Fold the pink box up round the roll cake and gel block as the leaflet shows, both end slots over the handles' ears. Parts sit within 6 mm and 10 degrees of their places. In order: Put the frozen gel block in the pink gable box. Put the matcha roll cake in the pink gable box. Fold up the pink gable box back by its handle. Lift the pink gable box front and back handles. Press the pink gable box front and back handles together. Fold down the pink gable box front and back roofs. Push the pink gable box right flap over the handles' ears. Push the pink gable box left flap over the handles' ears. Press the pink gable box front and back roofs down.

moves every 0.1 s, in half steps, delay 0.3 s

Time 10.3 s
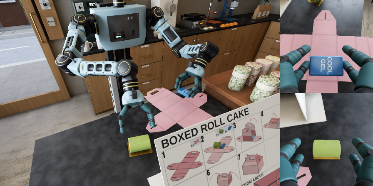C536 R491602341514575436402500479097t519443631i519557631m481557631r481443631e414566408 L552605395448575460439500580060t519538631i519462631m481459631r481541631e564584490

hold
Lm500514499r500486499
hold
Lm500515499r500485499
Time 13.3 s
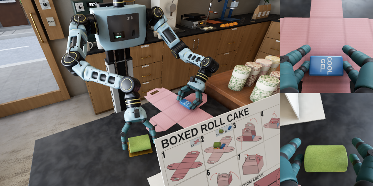C536 R492616333512576436402500481097t519443631i519557631m481557631r481443631e420567408 L553622395447576461441500580060t519538631i519462631m481459631r481541631e562586490

Lt500521499i500476499m500479499r500521499
Lr500516498
Lt500508498m500491498
Lt500504499m500496499
hold
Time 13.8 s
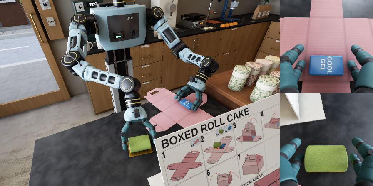C536 R492616333512576436402500481097t519443631i519557631m481557631r481443631e420567408 L553622395447576461441500580103t519561632i519441633m481440632r481560632e562586490

Rt500506500i500494500m500494500r500506500 L499494503t500494500i500505500m500506500r500494500
Rt500512500i500488500m500488500r500512500 L506480508t500487500i500512500m500512500r500488500
Rt500512500i500488500m500488500r500512500 L516458516t500488500m500512500r500488500
Rt500511500i500488500m500488500r500512500 L528430524502496499500t500489500i500510500m500511500r500489500e520488508
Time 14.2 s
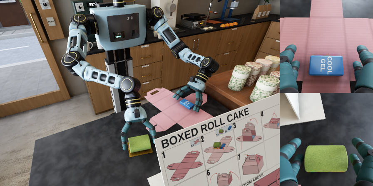C536 R492616333512576436402500481095t519445631i519556631m481556631r481444631e420567408 L553622395447575461441500580112t519565631i519435631m481436631r481564631e562586490

Rt500502500i500496500m500496500r500504500 L538410532504492499500t500488498i500510499m500511499r500489499e526484514
Rt500503501i500494501m500492501r500508501 L540414538511474498500t500488494i500511498m500511496r500489496e526490524
Rt500502500i500494500m500491500r500510500 L537430540518454495500t500486487i500511493m500511490r500489490e523496530
Rt500507500i500490500m500487500r500514500 L530458538524438493500t500484483i500514485m500517482r500483482
